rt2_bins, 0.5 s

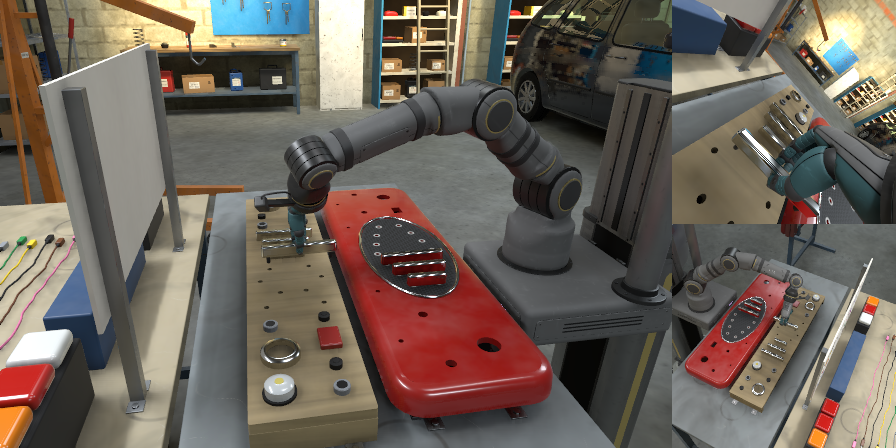R 560 40 972, 0 0 -100, 1 -100 0, 9, tips 13 28 104, 17 50 105, 3 51 105. Base. Camera 623 846 1374, -15 -90 -41, -99 16 0

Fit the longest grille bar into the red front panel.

0 33 108 132 125 127 128 255 128 128 128 128 128 128 128 128 128 128 128 128
